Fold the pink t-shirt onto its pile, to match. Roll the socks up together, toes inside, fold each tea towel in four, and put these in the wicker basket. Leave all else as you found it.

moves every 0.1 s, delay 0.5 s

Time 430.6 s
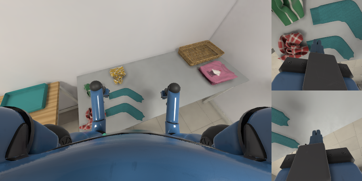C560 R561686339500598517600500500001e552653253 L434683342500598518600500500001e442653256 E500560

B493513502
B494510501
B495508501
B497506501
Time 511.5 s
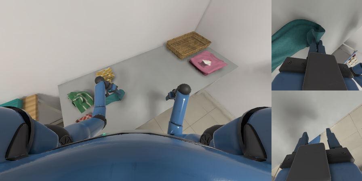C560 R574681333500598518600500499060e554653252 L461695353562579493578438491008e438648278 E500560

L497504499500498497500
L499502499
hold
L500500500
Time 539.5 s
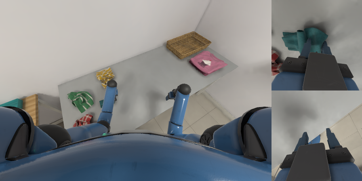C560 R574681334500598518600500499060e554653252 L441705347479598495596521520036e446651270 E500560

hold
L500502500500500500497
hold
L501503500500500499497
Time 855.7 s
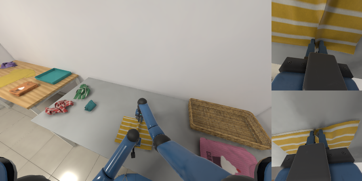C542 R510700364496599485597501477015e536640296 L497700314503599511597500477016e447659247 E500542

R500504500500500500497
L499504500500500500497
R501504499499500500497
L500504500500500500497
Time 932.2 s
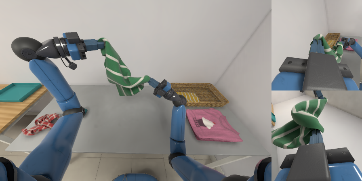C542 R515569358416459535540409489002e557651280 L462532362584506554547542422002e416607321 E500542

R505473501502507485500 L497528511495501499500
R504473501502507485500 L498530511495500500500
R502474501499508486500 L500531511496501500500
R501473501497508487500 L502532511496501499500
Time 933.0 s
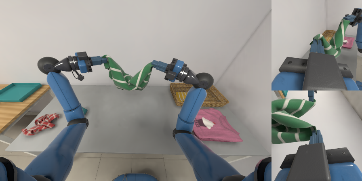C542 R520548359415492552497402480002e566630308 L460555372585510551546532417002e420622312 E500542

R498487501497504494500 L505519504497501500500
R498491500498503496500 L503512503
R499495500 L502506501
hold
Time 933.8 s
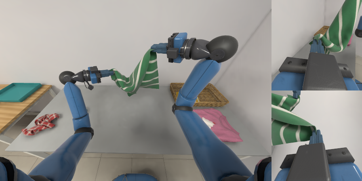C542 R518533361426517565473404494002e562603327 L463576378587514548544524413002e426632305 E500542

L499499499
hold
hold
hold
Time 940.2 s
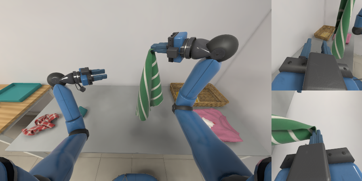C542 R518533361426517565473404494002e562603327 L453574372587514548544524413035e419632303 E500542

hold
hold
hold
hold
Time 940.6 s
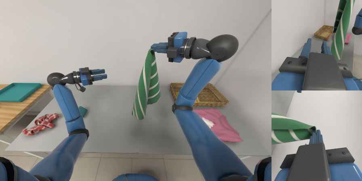C542 R518533361426517565473404494002e562603327 L453574372587514548544524413035e419632303 E500542

hold
hold
hold
hold
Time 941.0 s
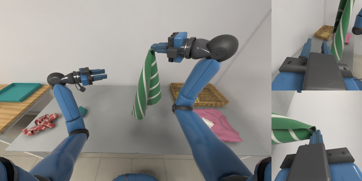C542 R518533361426517565473404494002e562603327 L453574372587514548544524413035e419632303 E500542

hold
hold
hold
hold
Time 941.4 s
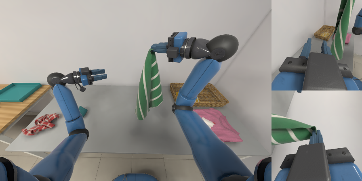C542 R518533361426517565473404494002e562603327 L453574372587514548544524413035e419632303 E500542

hold
hold
hold
hold
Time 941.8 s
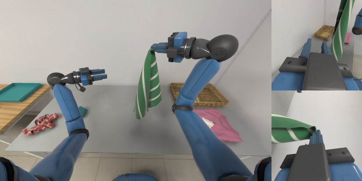C542 R518533361426517565473404494002e562603327 L453574372587514548544524413035e419632303 E500542

hold
hold
hold
hold
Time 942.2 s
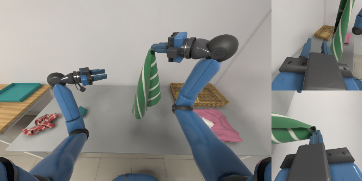C542 R518533361426517565473404494002e562603327 L453574372587514548544524413035e419632303 E500542

hold
hold
hold
hold
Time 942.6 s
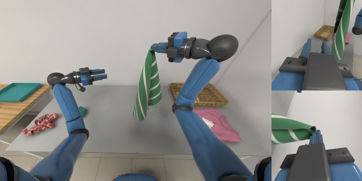C542 R518533361426517565473404494002e562603327 L453574372587514548544524413035e419632303 E500542

hold
hold
hold
hold
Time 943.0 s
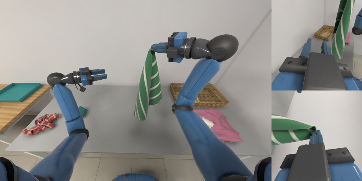C542 R518533361426517565473404494002e562603327 L453574372587514548544524413035e419632303 E500542

hold
hold
hold
hold
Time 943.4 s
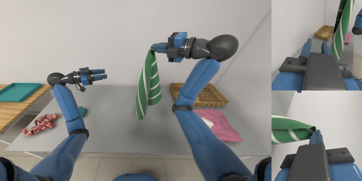C542 R518533361426517565473404494002e562603327 L453574372587514548544524413035e419632303 E500542

hold
hold
hold
hold
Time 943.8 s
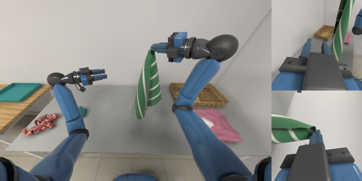C542 R518533361426517565473404494002e562603327 L453574372587514548544524413035e419632303 E500542

hold
hold
hold
hold
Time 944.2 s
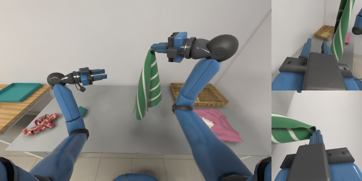C542 R518533361426517565473404494002e562603327 L453574372587514548544524413035e419632303 E500542

hold
hold
hold
hold
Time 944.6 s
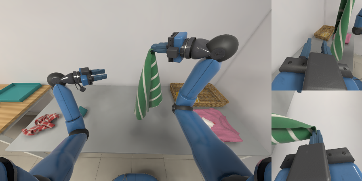C542 R518533361426517565473404494002e562603327 L453574372587514548544524413035e419632303 E500542

hold
hold
hold
hold
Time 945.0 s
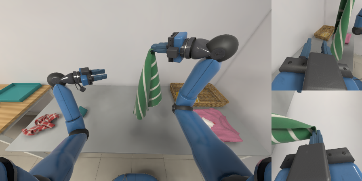C542 R518533361426517565473404494002e562603327 L453574372587514548544524413035e419632303 E500542

hold
hold
hold
hold
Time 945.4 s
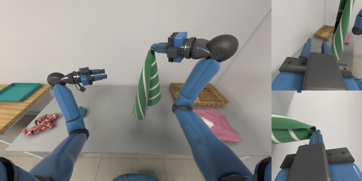C542 R518533361426517565473404494002e562603327 L453574372587514548544524413035e419632303 E500542

hold
hold
hold
hold
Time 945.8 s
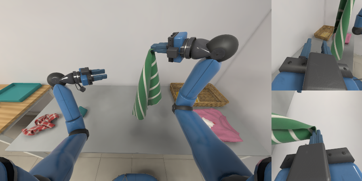C542 R518533361426517565473404494002e562603327 L453574372587514548544524413035e419632303 E500542

hold
hold
hold
hold
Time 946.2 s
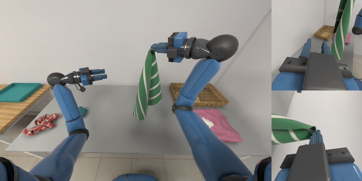C542 R518533361426517565473404494002e562603327 L453574372587514548544524413035e419632303 E500542

hold
hold
hold
hold
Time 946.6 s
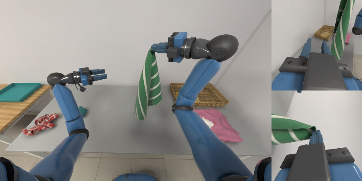C542 R518533361426517565473404494002e562603327 L453574372587514548544524413035e419632303 E500542

hold
hold
hold
hold
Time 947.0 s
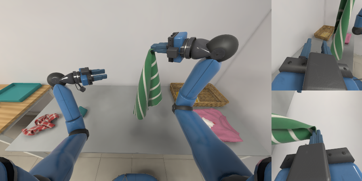C542 R518533361426517565473404494002e562603327 L453574372587514548544524413035e419632303 E500542

hold
hold
L502500500498500498500
R499499499500499500500 L503501500496501497500
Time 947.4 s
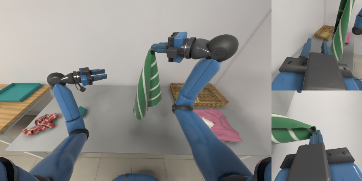C542 R518533361426517565473404494002e562603327 L453574372587514548544524413035e419632303 E500542

L505503500493503496500
R500499500500498499500 L506504501491504494500
R499499500500498499500 L508505501488504492500
R499498499500498500500 L509505500486505491500
R499498499500498500500 L509505500486505491500
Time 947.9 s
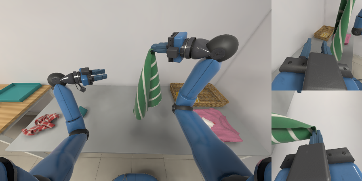C542 R518533360425517564473404494002e562603327 L454574372588513546544519412035e420632303 E500542

R499498499499497499500 L509505500486505491500
L509505500486506491500
R499499499500498500500 L509505500485506491500
R499499499500497500500 L509506500485505492500
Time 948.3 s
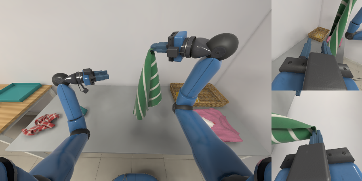C542 R517533360423518562472404493002e563602327 L458577373592510538538497408035e421633303 E500542

R499498499500497500500 L509506500485505492500
R499498499500497500500 L509505500485506492500
R499498499 L509504499485506493500
R499498499500498500500 L508505499485506493500
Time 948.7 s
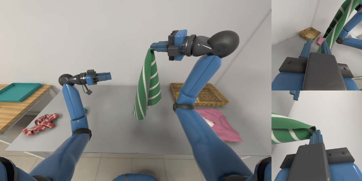C542 R517532360421519559472404493002e563601327 L462579373596505528528471408035e423633303 E500542

R499499498500497499500 L508505499485506493500
R499499499500497499500 L508504500485506493500
R499498499500498500500 L509504500485506493500
R500498498499498500500 L509505499485506493500
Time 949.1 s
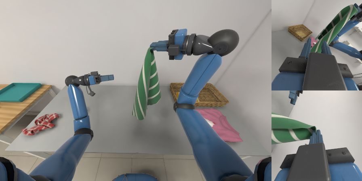C542 R516531360419519556472404492002e564600327 L466582373598499519516448416035e426634303 E500542

R500498498499498500500 L508505499485506494500
R500498499500497500500 L508505499485506494500
R499498499 L509505499484507494500
R499498499500498500500 L509505500484507495500
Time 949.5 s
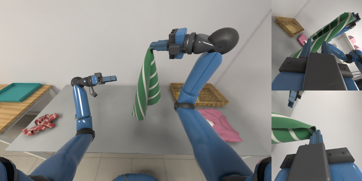C542 R516531360417520553472405491002e564599328 L469584373599493512504431428035e428634303 E500542

R500498499500497500500 L508504499485507495500
R500498498500497500500 L508505499485506495500
R500498498500498500500 L509505499484506494500
R500498498500498500500 L509505499484507494500
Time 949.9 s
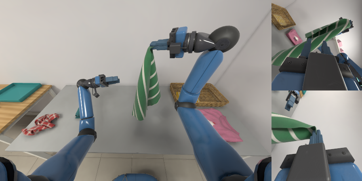C542 R516530359415520550472404491002e565598328 L473586372599486504490416446035e430635303 E500542

R499497498500497500500 L509505499484508495500
R499497498500497500500 L509505500485508495500
R500498499500498500500 L508505500485507496500
R500498499500498500500 L508505499484507496500
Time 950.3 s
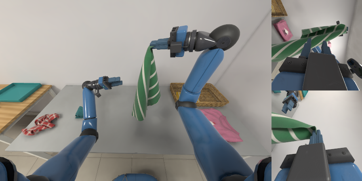C542 R516530359414520546472404490002e566598328 L477588372597477498477407473035e433636302 E500542

R500498498500498500500 L509506499484508496500
R500498498500498500500 L509506500485508496500
R500498498500497500500 L509505500485508496500
R500497498499497500500 L509506500485508496500
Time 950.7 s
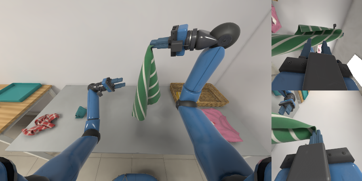C542 R515529358412520543473404489002e567597328 L480591372595470494470405495035e435637302 E500542

R500497499499498500500 L509506500485507496500
R500498498500498500500 L509506500484508496500
R500498498500497501500 L509506500485508496500
R500498498 L509507500485508496500
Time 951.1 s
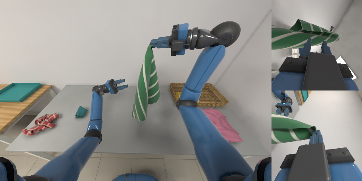C542 R515528358410520539473404488002e567596328 L485593372592462490465410525035e438638302 E500542

R501498498500498500500 L509507500485509496500
R501497498500497500500 L509507500485509496500
R500497499 L509506500486508497500
R500498499500499500500 L506504500491505498500
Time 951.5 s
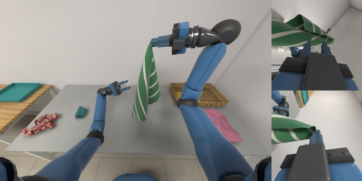C542 R515527357409520536474404488002e568595329 L488596372588455489464419546035e441639301 E500542

hold
hold
hold
hold
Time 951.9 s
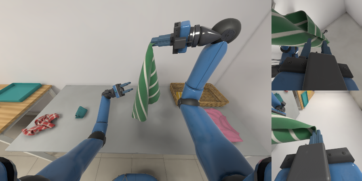C542 R516526357408520533475404487002e568594329 L492599373584447489468434568035e444640299 E500542

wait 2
R500499498500499501500 L504503499494503499500
R500498497500498501500 L508507500488507498500
R500497498500497501500 L509509500486509497500
R501497498500497501500 L509508500485509496500
R501497498500497500500 L510509500485509496500
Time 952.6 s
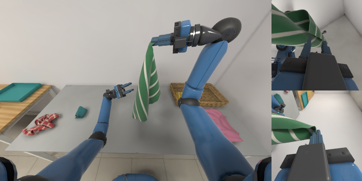C542 R516526357408520533475404487002e568594329 L493600373584446489468436570035e444640299 E500542

R500497498500498500500 L510509500485510496500
R500497498500498501500 L509509500485510497500
R501498498500498501500 L509509500486509497500
R501498498500497500500 L510510501486509496500
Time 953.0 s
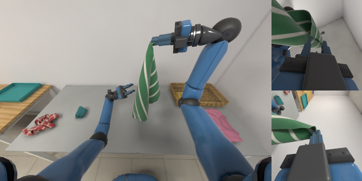C542 R516525356406518529477404486002e569594329 L496603373581442490474450583035e446641298 E500542

R501497498500497500500 L510510501486509496500
R501497498 L509509500487508497500
R500498498500499501500 L507508500489507498500
R500498498 L505505500492505498500
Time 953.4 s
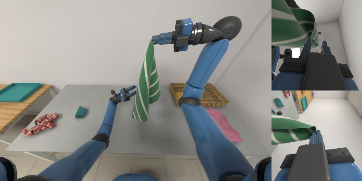C542 R516524355405518526478404485002e570593329 L500607373576435493487475596035e449641297 E500542

R500499499500499500500 L503503500495503499500
hold
L500500500499501500500
hold
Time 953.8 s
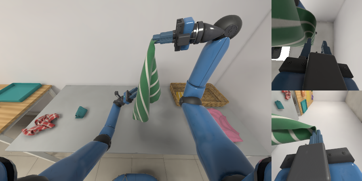C542 R516523354404517523479403485002e570592329 L504611373572431497497493600035e451642296 E500542

hold
R500499499
hold
hold
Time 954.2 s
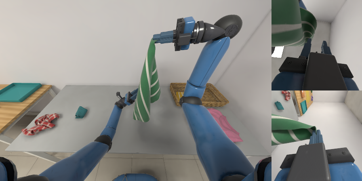C542 R516523354404517522479403485002e570592329 L505612373571430498502499600035e452642296 E500542

hold
hold
hold
hold
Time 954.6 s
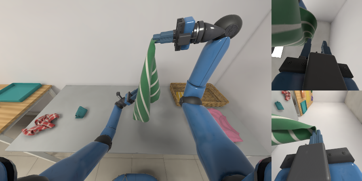C542 R516523354404517522479403485002e570592329 L505612373571430498502499600035e452642296 E500542

hold
hold
hold
hold
hold
